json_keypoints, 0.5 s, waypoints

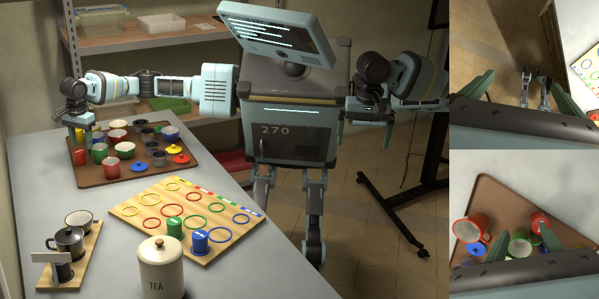R 180 -730 865, 0 0 -100, -24 -97 1, 57. L 391 202 1058, 0 0 -100, 0 -100 0, 110. Base. Camera 1619 42 1654, -87 -16 -46, -17 98 0
{"right": {"points": [180.7, -729.8, 985.0, 189.4, -693.1, 864.8, 171.0, -767.7, 865.2]}, "left": {"points": [391.3, 202.5, 1177.8, 391.3, 137.5, 1057.8, 391.4, 267.5, 1057.7]}, "base": [0.0, 0.0, 0.000]}

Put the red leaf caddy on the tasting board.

{"right": {"points": [155.7, -761.1, 976.4, 165.1, -724.6, 856.2, 145.4, -798.9, 856.6]}, "left": {"points": [391.7, 202.6, 1177.5, 391.7, 137.6, 1057.5, 391.7, 267.6, 1057.5]}, "base": [0.0, 0.1, 0.000]}
